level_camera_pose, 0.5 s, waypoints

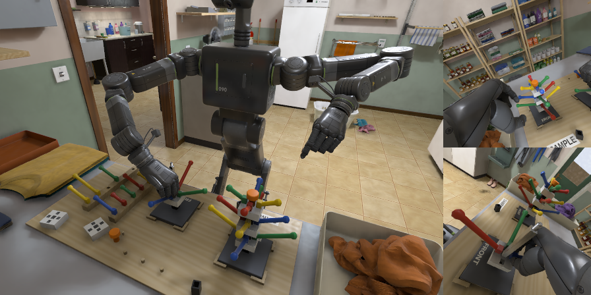R -158 538 609, 8 99 9, 89 -3 -46, 0, tips 15 36 124, 16 58 125, 6 44 67, -10 41 59, -21 38 55. L 233 333 555, -42 91 -8, 39 26 88, 18, tips 15 -24 124, 15 -69 125, 7 -43 74, -10 -40 66, -21 -39 59. Base. Camera 644, 1 50 86, 100 -2 0
R461634402508599509589497454000t500500500i500500500m500500500r500500500l500500500 L558583389458591492539526588018t500500500i500500500m500500500r500500500l500500500 B500500500

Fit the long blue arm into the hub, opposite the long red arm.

R461635403507599510589498455000t500501500i500498500l501500500
